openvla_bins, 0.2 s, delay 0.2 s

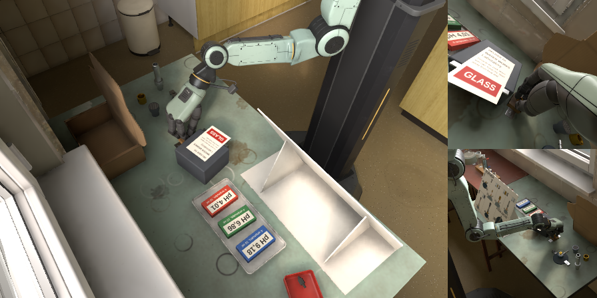R -119 -49 1058, -6 64 76, -73 49 -48, 3, tips 20 44 149, 31 65 150, 8 67 149, -14 49 77. Camera 855, 0 -60 -80

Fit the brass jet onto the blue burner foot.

127 118 118 128 130 130 0 127 126 129 128 128 128 128 128 128 128 128 127
